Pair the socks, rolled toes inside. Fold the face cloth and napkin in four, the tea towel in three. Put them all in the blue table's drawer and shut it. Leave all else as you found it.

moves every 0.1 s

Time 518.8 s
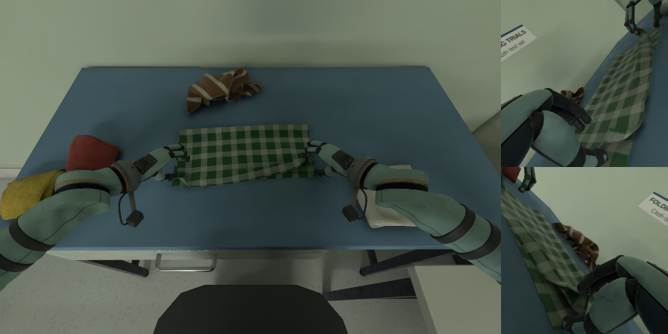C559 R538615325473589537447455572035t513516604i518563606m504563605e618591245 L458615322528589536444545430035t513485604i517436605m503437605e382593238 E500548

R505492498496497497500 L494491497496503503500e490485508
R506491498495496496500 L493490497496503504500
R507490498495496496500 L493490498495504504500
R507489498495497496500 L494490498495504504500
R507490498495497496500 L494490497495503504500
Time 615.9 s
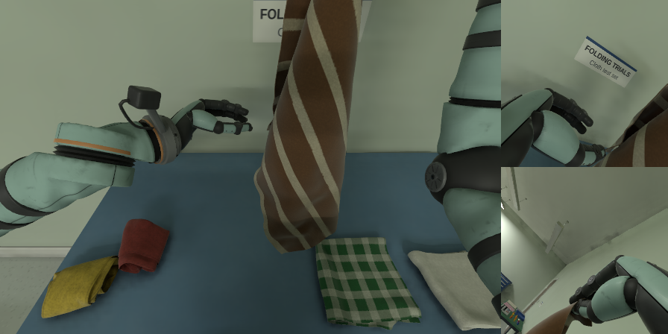C541 R522481327412547499453412500000t511534604i518539604m505541605e570546301 L497542331596521516516500401026t513480605i518441605m504442605e395564284 E500530

R499499499500508500500 L499498504
R500498500500508500500e508504498 L498499504501501500500
R500498500501508500500 L498499503
R499499500501508500500 L499499503
R499499500500508500500 L499499504500501500500
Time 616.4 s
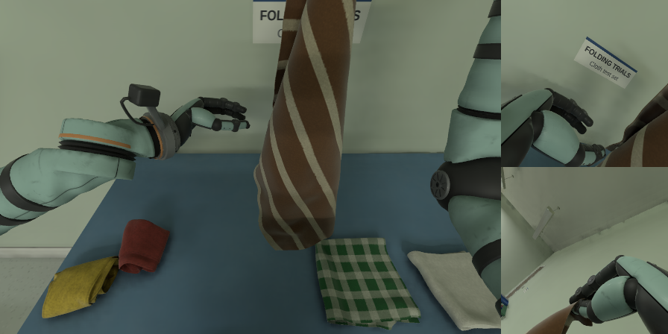C541 R521481329412547512454412506000t511534604i518539604m504541605e573549300 L496543334597521515516501401026t513480605i518441605m504442605e394565283 E500530

R500498500500508500500 L498499504
R500498500500508500500 L498499504
R499499500500508500500 L498499504
R499499500500507500500 L499498503500501500500
R499498500500507500500 L498498503
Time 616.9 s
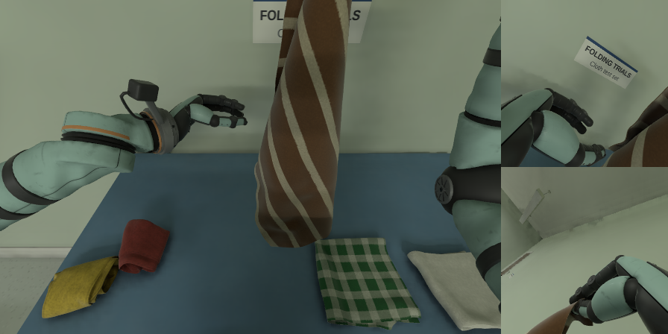C541 R521481330415547525455412513000t511535604i518539604m504541605e576551300 L496543337597521514514500401026t513480605i518441605m504442605e394564283 E500530

R499498500500508500500 L498499504
R499499500500508500500 L499499503
R500499500500506500500 L499499502500501500500
R500498499500503500500
L500498500
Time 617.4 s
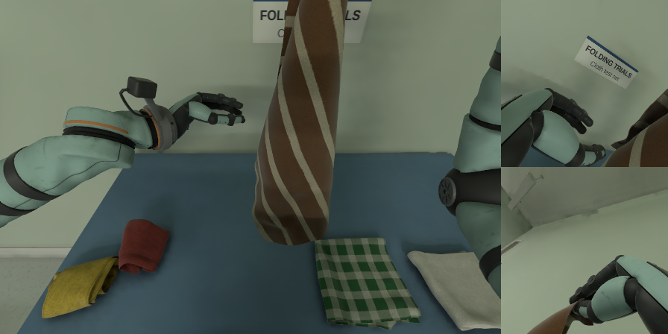C541 R521481331419547534457412518000t511535604i518539604m504541605e577551299 L495543339597521512513500401026t513480605i518441605m504442605e393563283 E500530

R500498499500501500500
hold
hold
R500499498
hold
hold
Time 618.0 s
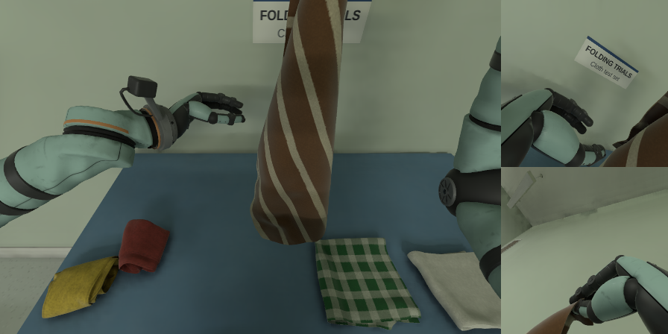C541 R521481331419547535457412519000t511535604i518539604m504541605e577551299 L495543339597521512513500401026t513480605i518441605m504442605e393563283 E500530

hold
hold
hold
hold
hold
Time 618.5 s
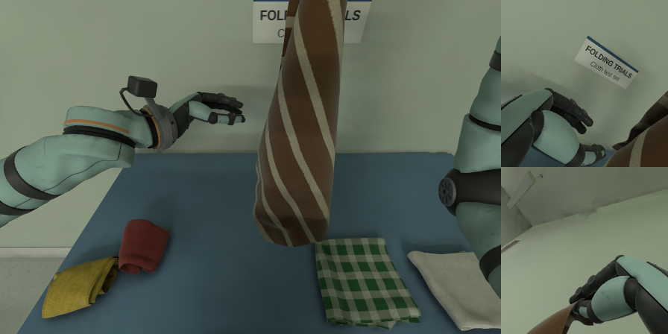C541 R521481331419547535457412519000t511535604i518539604m504541605e577551299 L495543339597521512513500401026t513480605i518441605m504442605e393563283 E500530

hold
hold
hold
hold
hold
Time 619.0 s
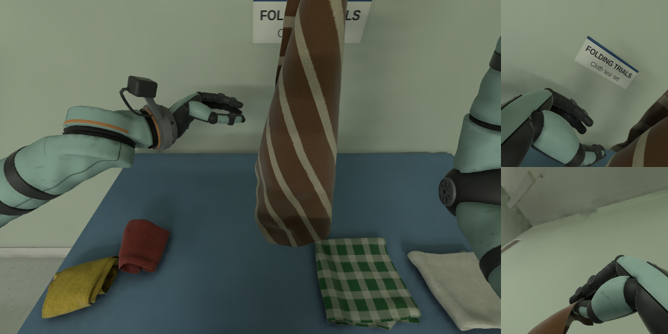C541 R521481331419547535457412519000t511535604i518539604m504541605e577551299 L495543339597521512513500401026t513480605i518441605m504442605e393563283 E500530

hold
hold
hold
hold
hold
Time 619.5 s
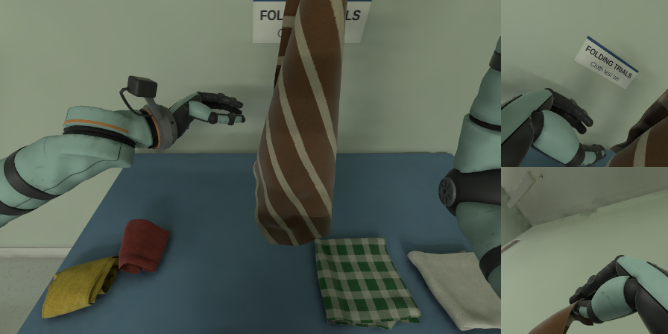C541 R521481331419547535457412519000t511535604i518539604m504541605e577551299 L495543339597521512513500401026t513480605i518441605m504442605e393563283 E500530

hold
hold
hold
hold
hold
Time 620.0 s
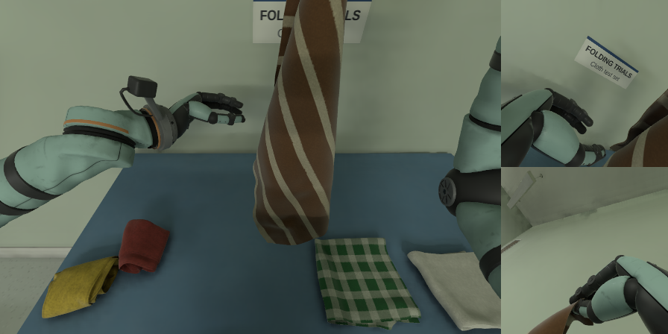C541 R521481331419547535457412519000t511535604i518539604m504541605e577551299 L495543339597521512513500401026t513480605i518441605m504442605e393563283 E500530

hold
hold
hold
hold
hold
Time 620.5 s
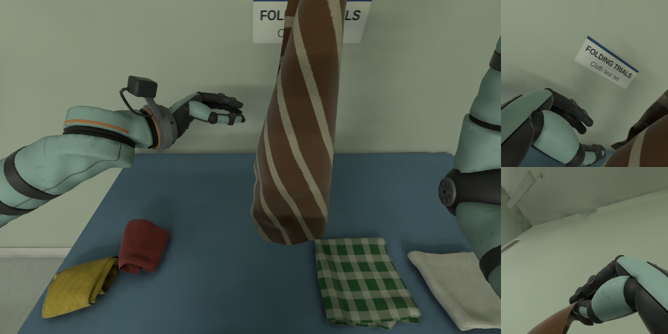C541 R521481331419547535457412519000t511535604i518539604m504541605e577551299 L495543339597521512513500401026t513480605i518441605m504442605e393563283 E500530

hold
hold
hold
hold
hold
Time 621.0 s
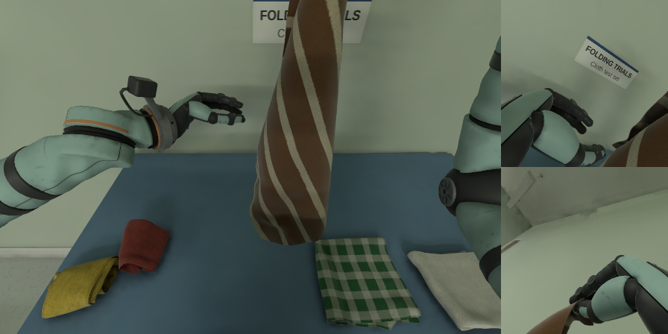C541 R521481331419547535457412519000t511535604i518539604m504541605e577551299 L495543339597521512513500401026t513480605i518441605m504442605e393563283 E500530

hold
hold
hold
hold
L502499500
L504499501
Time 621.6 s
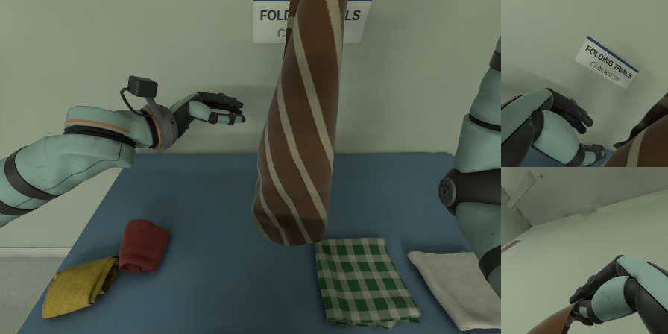C541 R521481331419547535457412519000t511535604i518539604m504541605e577551299 L495543339597521512513500401026t513480605i518441605m504442605e394563283 E500530

L507498501
L509498502
L510499503
L510499503
L511499502
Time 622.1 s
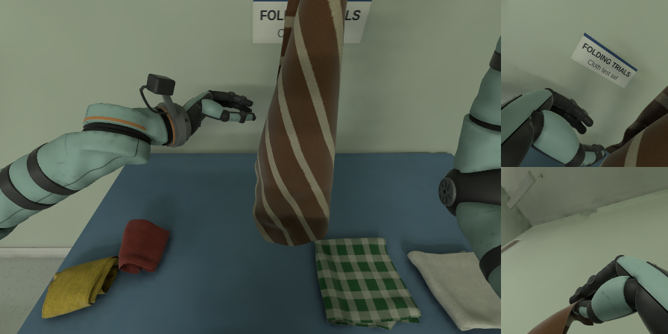C541 R521481331419547535457412519000t511535604i518539604m504541605e577551299 L500543341597521512513500401026t513480605i518441605m504442605e398564286 E500530

L511500501
L511500501
L511499501
L511500501
L511500500
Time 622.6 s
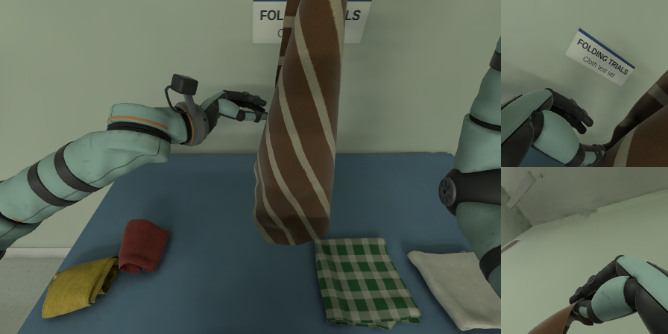C541 R521481331419547535457412519000t511535604i518539604m504541605e577551299 L506544343597521512513500401026t513480605i518441605m504442605e404566290 E500530

L511500500e509500506
L511501499
L510501499
L510500499
L508500499
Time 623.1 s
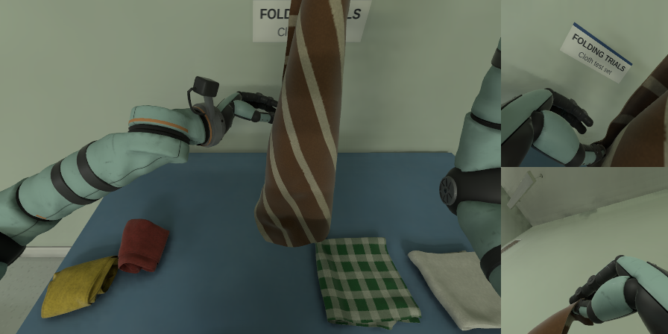C541 R521481331419547535457412519000t511535604i518539604m504541605e577551299 L511545343597521512513500401026t513480605i518441605m504442605e409567292 E500530

L505500499
hold
hold
hold
hold
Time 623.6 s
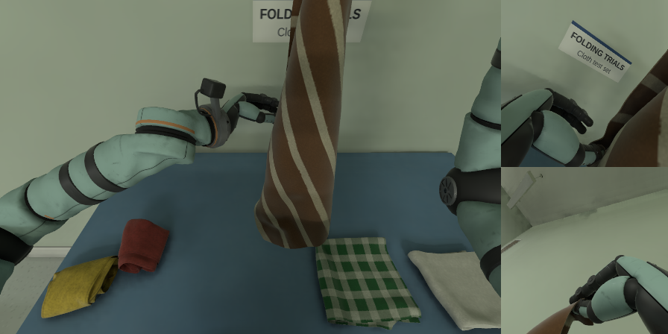C541 R521481331419547535457412519000t511535604i518539604m504541605e577551299 L513545343597521512513500401026t513480605i518441605m504442605e410567293 E500530

hold
hold
hold
hold
hold
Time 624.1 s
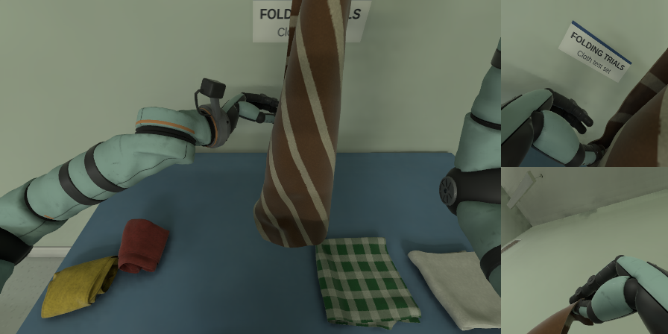C541 R521481331419547535457412519000t511535604i518539604m504541605e577551299 L513545343597521512513500401026t513480605i518441605m504442605e410567293 E500530

hold
hold
hold
hold
hold
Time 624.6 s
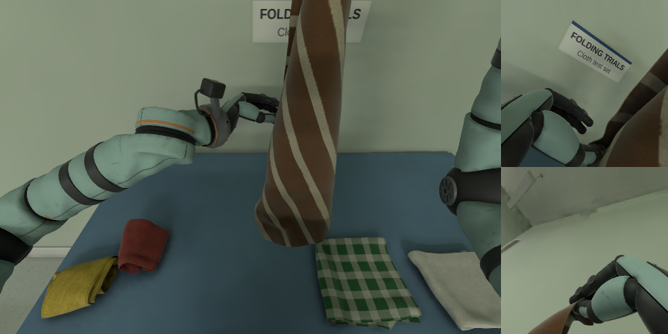C541 R521481331419547535457412519000t511535604i518539604m504541605e577551299 L513545343597521512513500401026t513480605i518441605m504442605e410567293 E500530

hold
hold
hold
hold
hold
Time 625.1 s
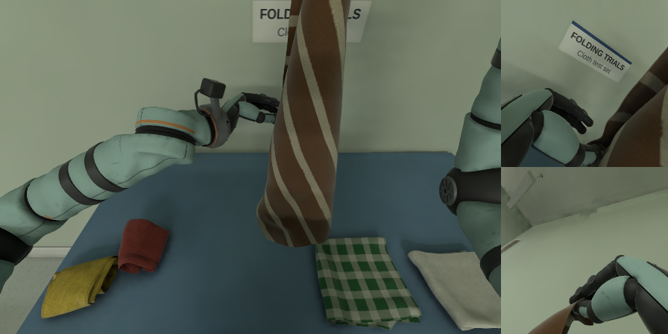C541 R521481331419547535457412519000t511535604i518539604m504541605e577551299 L513545343597521512513500401026t513480605i518441605m504442605e410567293 E500530

hold
L502499499
L504499499
L504499498
L503499498
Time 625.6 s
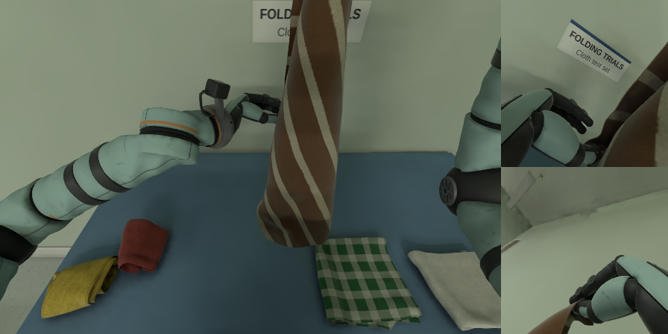C541 R521481331419547535457412519000t511535604i518539604m504541605e577551299 L515545343597521512513500401026t513480605i518441605m504442605e411567293 E500530

L502499498
hold
hold
hold
hold
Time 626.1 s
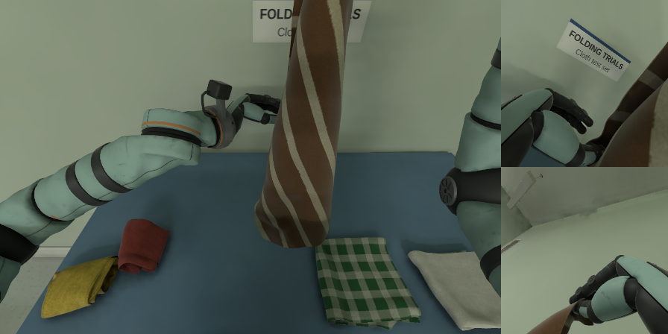C541 R521481331419547535457412519000t511535604i518539604m504541605e577551299 L515545343597521512513500401026t513480605i518441605m504442605e412568293 E500530

hold
hold
hold
hold
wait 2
Lt500495500i500504500m500504500
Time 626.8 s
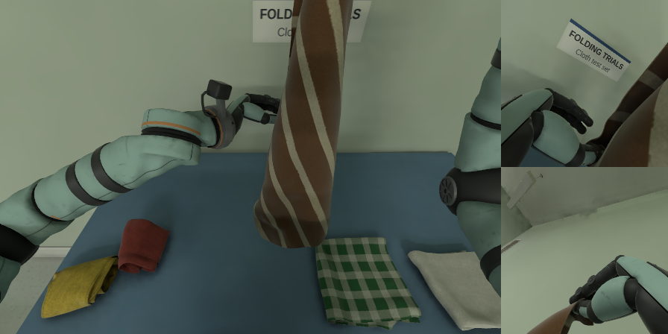C541 R521481331419547535457412519000t511535604i518539604m504541605e577551299 L515545343597521512513500401025t513480605i518442605m504442605e412568293 E500530

Lt500494500i500505500m500505500
Li500505500m500505500
Lt500495500i500505500m500505500
Lt500495500i500505500m500505500
Lt500495500i500505500m500505500
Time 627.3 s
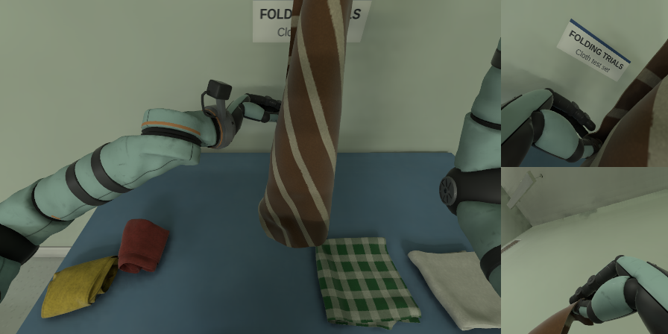C541 R521481331419547535457412519000t511535604i518539604m504541605e577551299 L515545343597521512513500401009t513472605i518449605m504450605e412568293 E500530

Lt500495500i500505500m500505500
Lt500495500i500506500m500505500
Lt500495500i500506500m500506500
Lt500495500i500506500m500506500
Lt500494499i500507498m500506499
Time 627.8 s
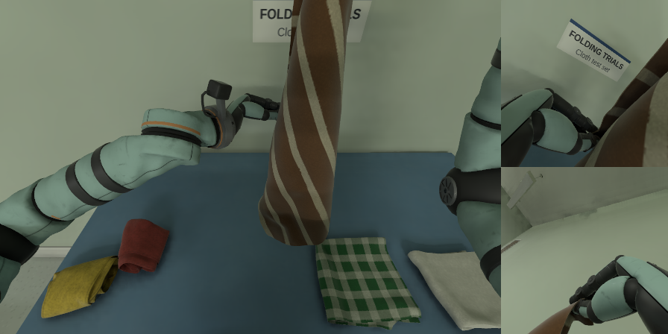C541 R521481331419547535457412519000t511535604i518539604m504541605e577551299 L515545343597521512513500401000t513467605i518455606m504457606e412568293 E500530

Lt500492499i500507498m500506499
Lt501487496i499508497m500504498
Lt502474489i498515493m501508495
Lt504464481i496523487m501512492
Lt505463480i497525487
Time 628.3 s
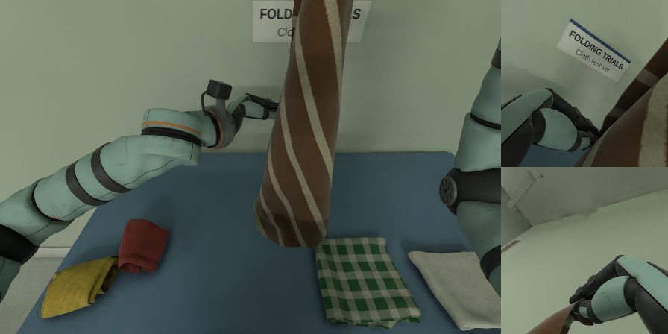C541 R521481331419547535457412519000t511535604i518539604m504541605e577551299 L515545343597521512513500401000t512467606i518457606m504460605e412568293 E500530

hold
hold
hold
hold
hold
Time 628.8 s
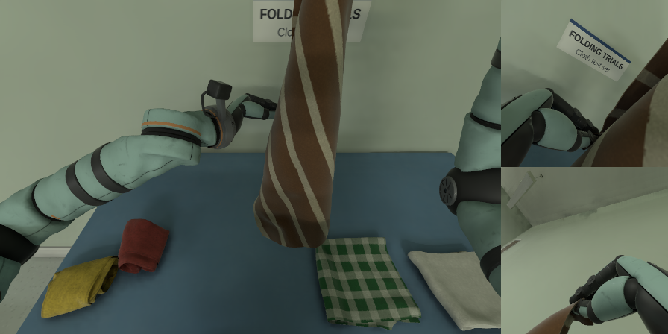C541 R521481331419547535457412519000t511535604i518539604m504541605e577551299 L515545343597521512513500401000t512467606i518457606m504460605e412568293 E500530

hold
hold
hold
hold
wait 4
L497497500
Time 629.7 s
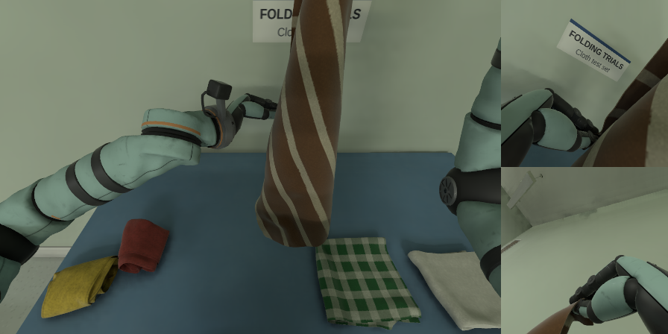C541 R521481331419547535457412519000t511535604i518539604m504541605e577551299 L515545343597521512513500401000t512467606i518457606m504460605e412568293 E500530

L494495501501501501500
L490493501501503502500
L486491503502503503500
L484490503502504503500
L484490503502504503500
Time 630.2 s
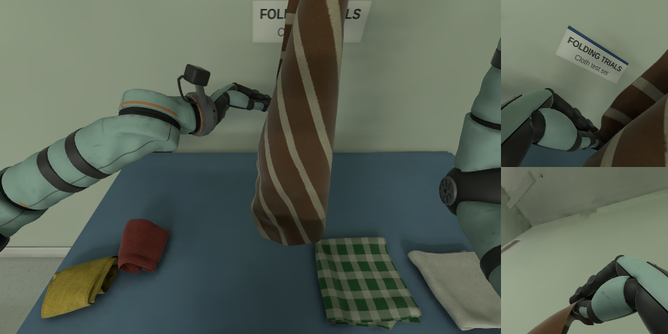C541 R521481331419547535457412519000t511535604i518539604m504541605e577551299 L508542345596525508507503400000t512467606i518457606m504460605e406562292 E500530

L484490503502504503500
L485490504503504503500
L485490504503504503500
L486491503502503503500
L489492501501502502500e492487495
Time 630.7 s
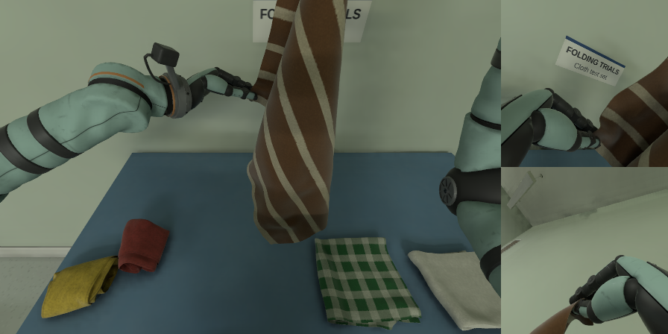C541 R521481331419547535457412519000t511535604i518539604m504541605e577551299 L501538347595530503501508400000t512467606i518457606m504460605e398553288 E500530

L493494500501502501500e495491497
L496497500e498496499
hold
hold
L501498498
